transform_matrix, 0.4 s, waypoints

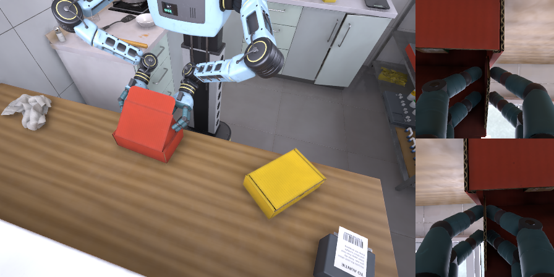R 447 -101 105, 88 -2 -47, 4 100 3, 0, tips 19 -6 131, 19 7 131, -19 7 131, -19 -7 131. L 448 101 107, 88 -2 -47, 1 100 -2, 8, tips 18 13 131, 19 -11 130, -19 -12 131, -19 12 131. Base. Camera 910 412 730, -58 -21 -79, -36 93 1
right matrix: -0.471 0.038 0.882 0.447 0.044 0.999 -0.020 -0.101 -0.881 0.030 -0.472 0.105; gripper: 0.000; thumb: 0.019 -0.006 0.131; index: 0.019 0.007 0.131; middle: -0.019 0.007 0.131; ring: -0.019 -0.007 0.131
left matrix: -0.471 0.009 0.882 0.448 -0.009 1.000 -0.015 0.101 -0.882 -0.015 -0.471 0.107; gripper: 0.008; thumb: 0.018 0.013 0.131; index: 0.019 -0.011 0.130; middle: -0.019 -0.012 0.131; ring: -0.019 0.012 0.131
base: 0.000 0.000 0.000

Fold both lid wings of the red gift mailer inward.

right matrix: -0.469 0.039 0.883 0.447 0.042 0.999 -0.022 -0.101 -0.882 0.026 -0.470 0.104; thumb: 0.019 0.007 0.124; index: 0.019 -0.010 0.122; middle: -0.019 -0.012 0.121; ring: -0.019 0.012 0.121
left matrix: -0.453 0.017 0.891 0.400 0.009 1.000 -0.015 0.108 -0.891 0.001 -0.453 0.138; gripper: 0.071; thumb: 0.018 0.044 0.130; index: 0.019 -0.043 0.131; middle: -0.019 -0.042 0.131; ring: -0.019 0.044 0.131
